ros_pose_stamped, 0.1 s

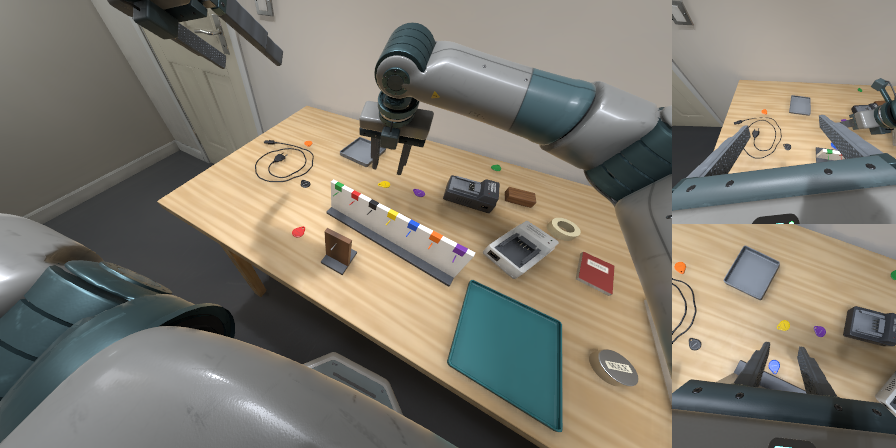R 605 115 124, 36 3 -93, 7 -100 0, 52. L 499 392 346, 75 -11 -65, 0 -99 16, 128. Base. Camera 123 35 470, 57 27 -78, 42 -91 0
right_pose: {position: {x: 0.6052, y: 0.1153, z: 0.1240}, orientation: {x: -0.983, y: -0.036, z: -0.181, w: 0.008}}
right_gripper: {position: 0.0517}
left_pose: {position: {x: 0.4987, y: 0.3916, z: 0.3460}, orientation: {x: 0.908, y: 0.030, z: 0.411, w: 0.072}}
left_gripper: {position: 0.1280}
base: {forward: 0.0000, left: 0.0000, turn_left: 0.000}

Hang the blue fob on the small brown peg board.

right_pose: {position: {x: 0.5877, y: 0.1186, z: 0.1200}, orientation: {x: -0.984, y: -0.043, z: -0.172, w: 0.006}}
left_pose: {position: {x: 0.4989, y: 0.3914, z: 0.3456}, orientation: {x: 0.908, y: 0.030, z: 0.412, w: 0.071}}
